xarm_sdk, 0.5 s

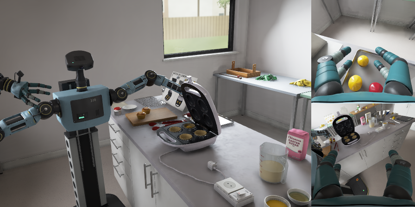R 318 -268 406, 45 79 -41, 79 -57 -22, 112, tips 19 -66 131, 19 66 131, -19 66 131, -19 -66 131. L 193 907 94, -13 84 -53, 99 15 0, 53, tips 19 35 131, 19 -35 131, -19 -35 131, -19 36 131. Base. Camera 1547 -449 700, -79 53 -30, 56 82 -5
right.set_servo_cartesian([318.1, -267.8, 406.1, -152.3, -62.4, 29.5])
right.set_gripper_position(850)
right.move_thumb(18.6, -65.8, 131.2)
right.move_index(18.6, 65.7, 131.2)
right.move_middle(-18.6, 65.7, 131.2)
right.move_ring(-18.6, -65.7, 131.2)
left.set_servo_cartesian([193.2, 906.7, 93.7, 179.5, -58.0, 99.2])
left.set_gripper_position(407)
left.move_thumb(18.6, 35.0, 130.8)
left.move_index(18.6, -34.7, 131.0)
left.move_middle(-18.6, -35.4, 130.8)
left.move_ring(-18.6, 35.6, 130.9)
base.move(0.0, 0.0, 0.0)

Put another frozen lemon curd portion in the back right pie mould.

right.set_servo_cartesian([318.1, -267.8, 406.1, -152.2, -62.5, 29.4])
left.set_servo_cartesian([190.3, 926.8, 54.1, 179.6, -58.0, 99.1])
left.set_gripper_position(408)
left.move_thumb(18.6, 35.1, 130.8)
left.move_index(18.6, -34.9, 131.0)
base.move(0.0, 0.1, 0.0)
